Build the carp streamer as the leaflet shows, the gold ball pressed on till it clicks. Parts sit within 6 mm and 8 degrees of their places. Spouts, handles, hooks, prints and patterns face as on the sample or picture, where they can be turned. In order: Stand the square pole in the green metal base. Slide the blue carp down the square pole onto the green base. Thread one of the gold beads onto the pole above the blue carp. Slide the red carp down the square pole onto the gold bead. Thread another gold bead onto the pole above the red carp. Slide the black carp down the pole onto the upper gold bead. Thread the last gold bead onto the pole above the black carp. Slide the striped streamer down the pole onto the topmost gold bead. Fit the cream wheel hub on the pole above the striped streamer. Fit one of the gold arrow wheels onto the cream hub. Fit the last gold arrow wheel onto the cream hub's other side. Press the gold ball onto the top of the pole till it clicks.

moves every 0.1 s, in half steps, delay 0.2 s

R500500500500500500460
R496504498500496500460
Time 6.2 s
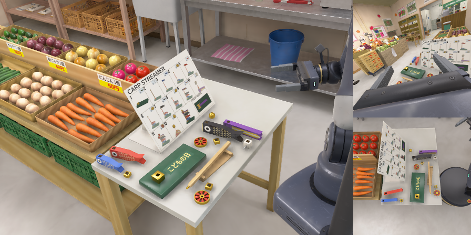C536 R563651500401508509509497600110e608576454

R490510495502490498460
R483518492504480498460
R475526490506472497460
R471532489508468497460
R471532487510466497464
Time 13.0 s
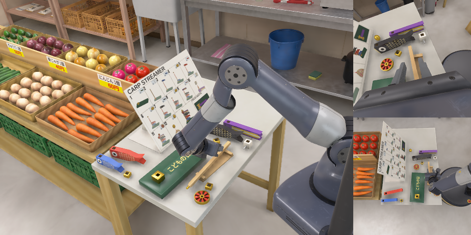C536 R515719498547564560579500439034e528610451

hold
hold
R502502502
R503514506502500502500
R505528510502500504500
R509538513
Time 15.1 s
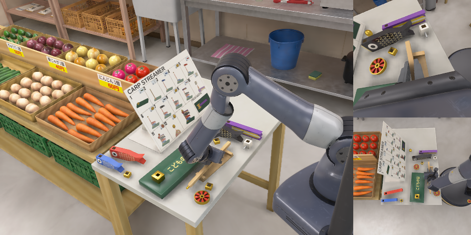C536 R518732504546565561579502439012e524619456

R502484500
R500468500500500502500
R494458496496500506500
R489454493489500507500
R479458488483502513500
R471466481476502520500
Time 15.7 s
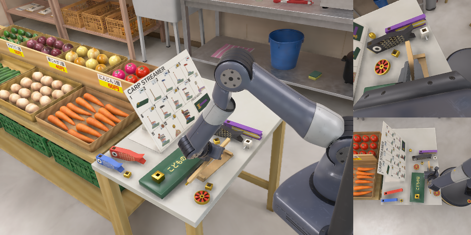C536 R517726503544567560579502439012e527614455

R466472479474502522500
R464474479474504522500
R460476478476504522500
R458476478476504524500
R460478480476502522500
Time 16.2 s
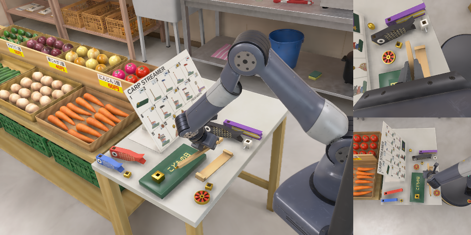C536 R509717499533584544578502437012e536602454

R463482483478500520500
R473486486485500515500
R485490491491502509500
R492494495496502506500
hold
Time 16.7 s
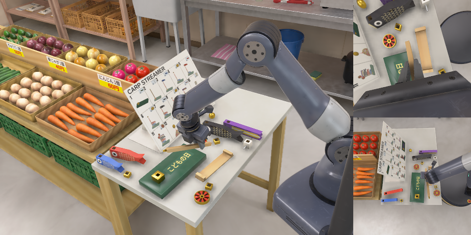C536 R498712493517595526576504435012e541597454

hold
hold
R494496496496500504500
R483492490489500509500
R471488485485500515500
R462484481480500518500
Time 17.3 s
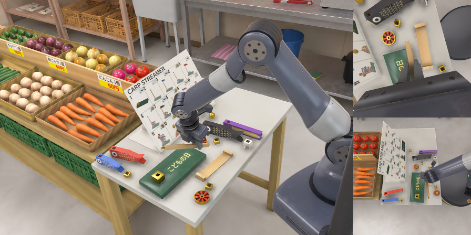C536 R496711492514596522575504435012e542596455

R456482476476500522500
R452482474474500524500
R450484474474500524500
R450486474474500524500
R452486474474500524500
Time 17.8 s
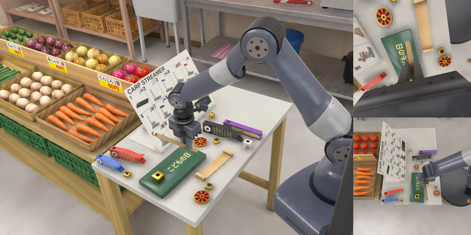C536 R485707487497600503575505434012e544595456

R454486474474500524500
R454486474474498522500
R454488474472498522500
R456492474472500524500
R460494476474502524500
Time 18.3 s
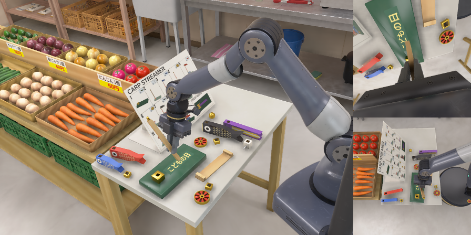C536 R471704480476595479575504433012e543598460

R464494477474502520500
R467496481476500518500
R477500486483500515500
R487500491489500509500
R497500494494500505500
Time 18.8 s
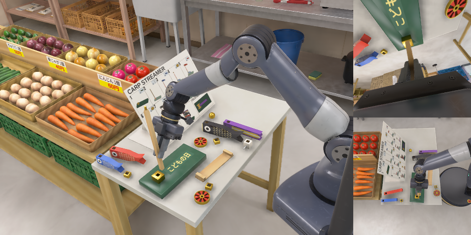C536 R460703473459581457574502433012e540604465

R500498498
hold
hold
hold
hold
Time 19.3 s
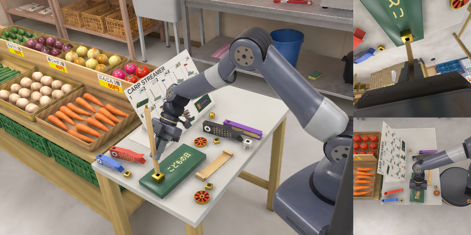C536 R458703472455576453574501433012e539606466

R504500498
R502504496500500498500
R502508496
R502508498
R502508498
R502508498
R502508498
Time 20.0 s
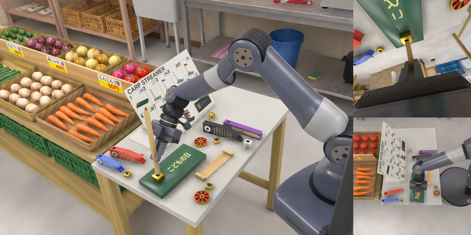C536 R458705472456577453574501433012e538607466

R504508500
R504510500
R504512498
R504508498
R504508498
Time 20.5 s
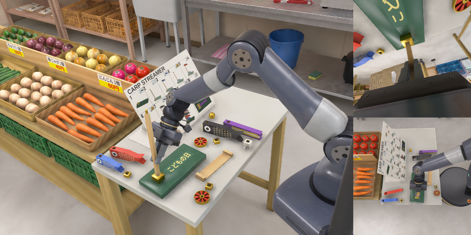C536 R458708472456576453574501432012e537608467

R504510498
R504510498
R504508498
R504508498
R504508498
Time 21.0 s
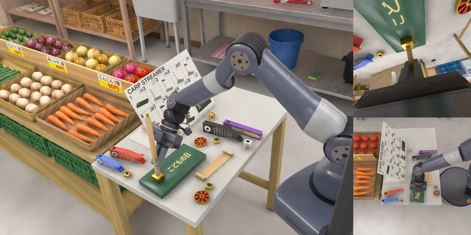C536 R458711472456576453574501432012e536610467

R504508498
R504510498
R504510498
R504510498
R504508498
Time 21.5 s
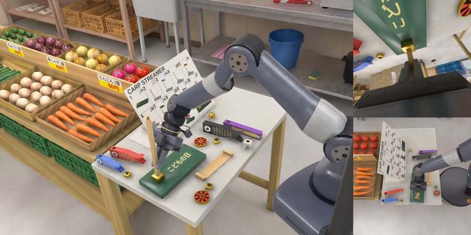C536 R458714472456576453574501432012e535611468

R504510498
R504508498
R504506498
hold
hold
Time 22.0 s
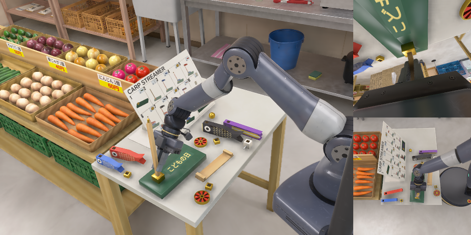C536 R458716472456576453574501432012e534613468

R502498500500500500500
hold
hold
hold
R502498500500500500515
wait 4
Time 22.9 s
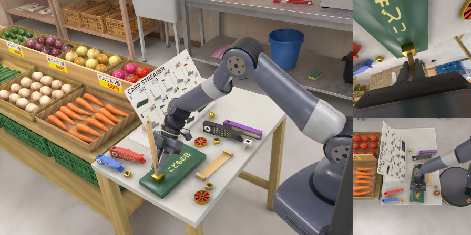C536 R458717472456576453574501432021e534614469

R510488505
R517476513500500500518
R526464522
R530456525502498500500
R539464515510490501500
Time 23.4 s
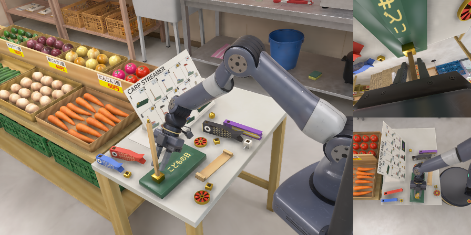C536 R459714473456576453574501432033e536612469

R548478500520482500500
R557492487524478500500
R564500477526478498500
R569504472526476496500
R571506466526476496500
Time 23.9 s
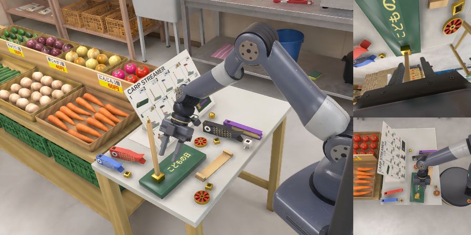C536 R470708475461582458581509442045e543602466

R573508466526476498500
R573508464524474498500
R571506464524472496500
R569506466522472496500
R561504467520474498500
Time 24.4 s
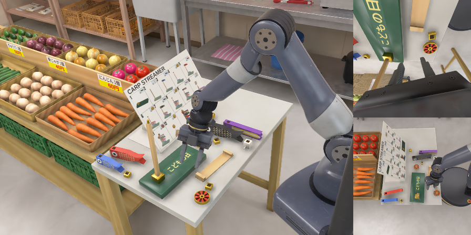C536 R490710467470591472592519465045e551591457

R555504469518476498500
R544502474514480499500
R529502484508486499500
R515500493504492498500
R506500497
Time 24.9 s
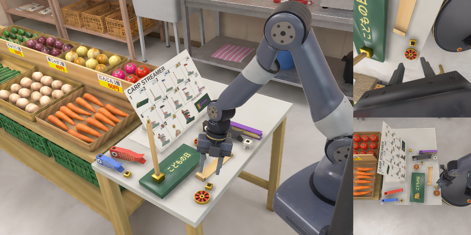C536 R505712458477596484597521491045e557584449

hold
hold
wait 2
B501499501
B507494506
B515487514
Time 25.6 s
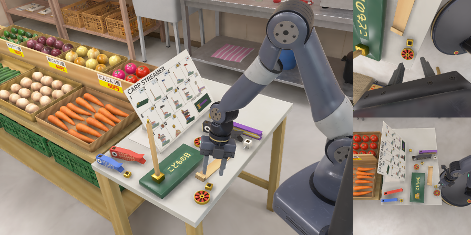C536 R507712457479597485598521495045e558584448

B524480523
B532474530
B540468536
B545464541
B549461545
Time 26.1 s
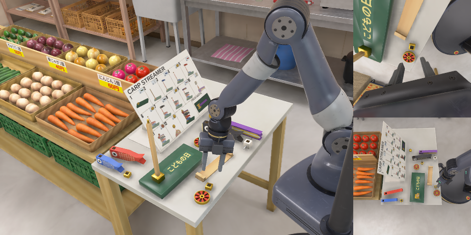C536 R507712463480597484598521501045e558584457

B550461546
B550460547
B548462545
B546463543
B540468537
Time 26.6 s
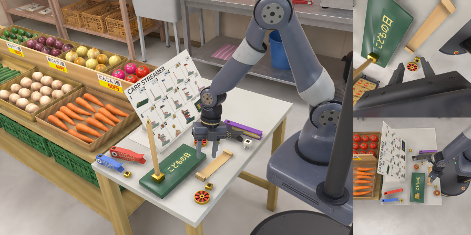C536 R503712479483597480596521518045e554584482

B534472532
B526478525
B519485517
B509493508
hold
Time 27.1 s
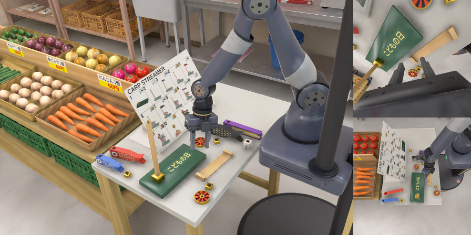C536 R498712492486597478593521531045e549584501

hold
hold
hold
hold
hold
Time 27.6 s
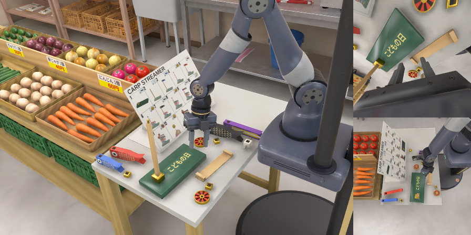C536 R498712492486597478592521532045e548584503

R486502502502496501500
R464506504505490503500
R439510505509484505500
R419510506512480508500
R403512509513478509500
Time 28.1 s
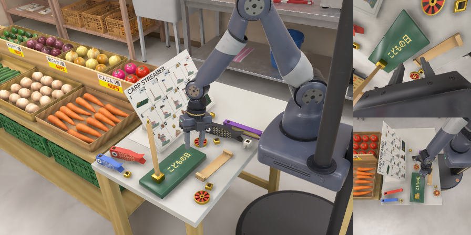C536 R492713493486597480590521537045e545585503

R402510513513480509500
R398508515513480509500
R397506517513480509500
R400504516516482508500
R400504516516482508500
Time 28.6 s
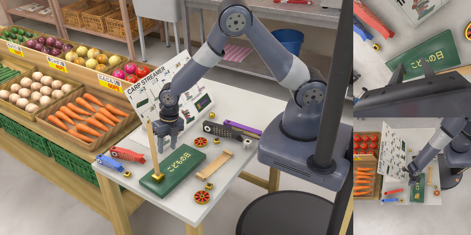C536 R465716496482598489579521557045e532595501

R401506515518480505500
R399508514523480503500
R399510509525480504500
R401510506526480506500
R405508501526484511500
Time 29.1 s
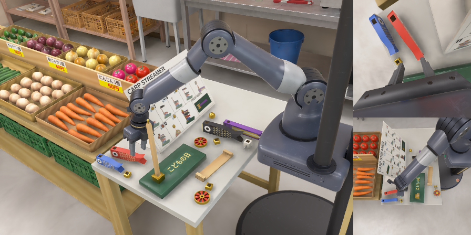C536 R436718499479598504566512574045e519611499

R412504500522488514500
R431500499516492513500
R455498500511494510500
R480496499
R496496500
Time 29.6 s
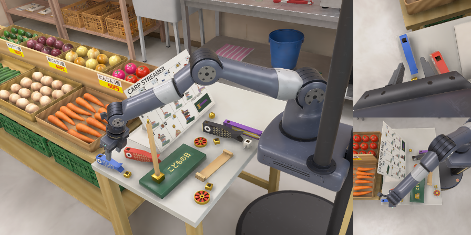C536 R413719499469593519556502583045e508631494

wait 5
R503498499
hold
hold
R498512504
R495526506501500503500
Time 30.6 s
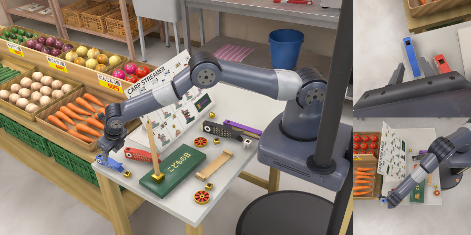C536 R411719499468592520556501583045e508633494

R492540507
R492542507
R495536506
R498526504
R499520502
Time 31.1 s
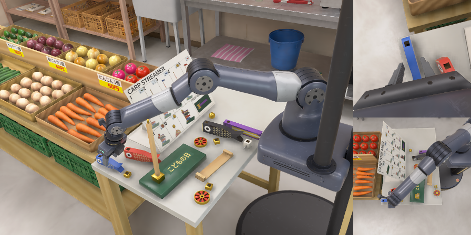C536 R409727501467592520556502583045e505640494

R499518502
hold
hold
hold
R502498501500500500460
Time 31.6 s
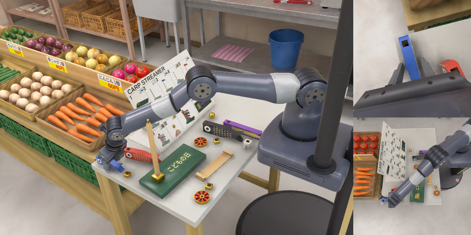C536 R408733501467592520556502583045e504646495

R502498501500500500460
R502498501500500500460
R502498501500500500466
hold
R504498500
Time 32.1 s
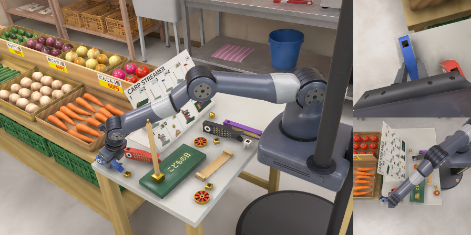C536 R408733501467592520556502583023e504646495

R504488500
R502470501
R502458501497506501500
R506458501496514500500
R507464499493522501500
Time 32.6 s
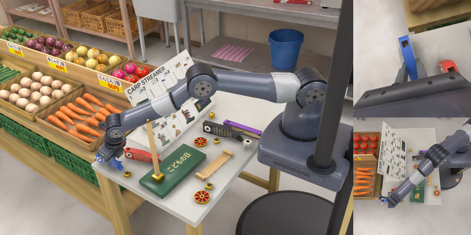C536 R408729501467592520556502583023e505644495

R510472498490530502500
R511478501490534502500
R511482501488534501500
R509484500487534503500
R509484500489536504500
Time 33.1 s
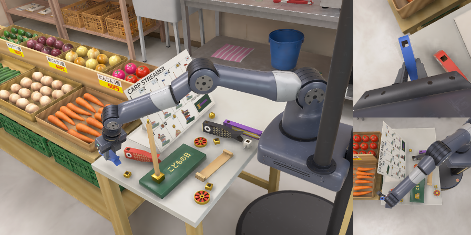C536 R410722501471594520575509566023e506639495

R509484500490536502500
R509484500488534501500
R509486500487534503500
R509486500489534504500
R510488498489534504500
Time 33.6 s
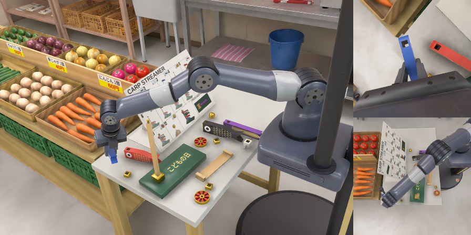C536 R412718501476595518592516536023e506638495

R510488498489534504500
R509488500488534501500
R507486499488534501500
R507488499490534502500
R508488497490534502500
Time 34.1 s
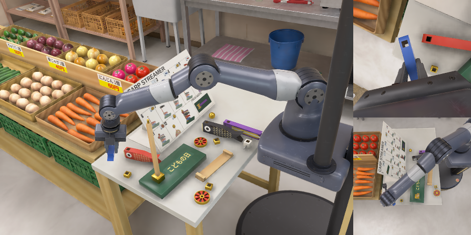C536 R414715501480597514598520502023e506636496

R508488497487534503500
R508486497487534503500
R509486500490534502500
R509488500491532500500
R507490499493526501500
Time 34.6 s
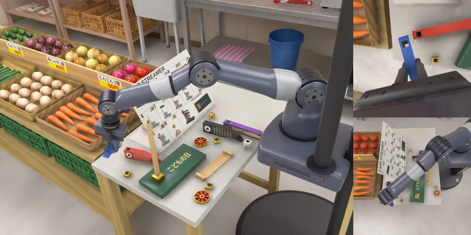C536 R415713500482598510593520468023e507635497

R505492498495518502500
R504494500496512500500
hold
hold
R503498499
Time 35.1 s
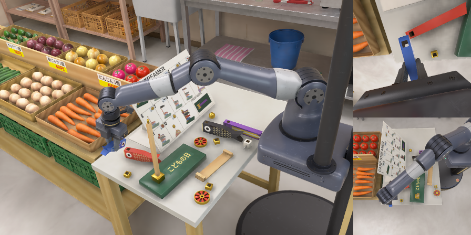C536 R416711500484598507585518450023e507634498

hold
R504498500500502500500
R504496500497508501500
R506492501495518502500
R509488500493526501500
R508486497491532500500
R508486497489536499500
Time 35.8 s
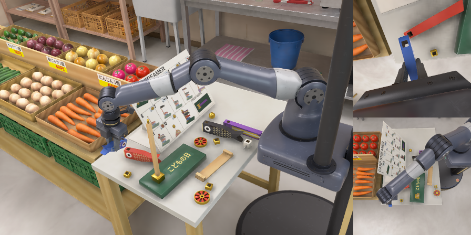C536 R417711500484598507581517444023e508633498

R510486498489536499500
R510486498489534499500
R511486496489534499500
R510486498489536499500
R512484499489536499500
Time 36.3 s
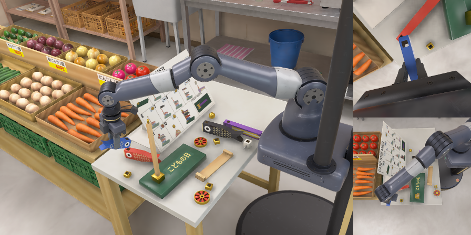C536 R418707499486599501559509420023e508631500

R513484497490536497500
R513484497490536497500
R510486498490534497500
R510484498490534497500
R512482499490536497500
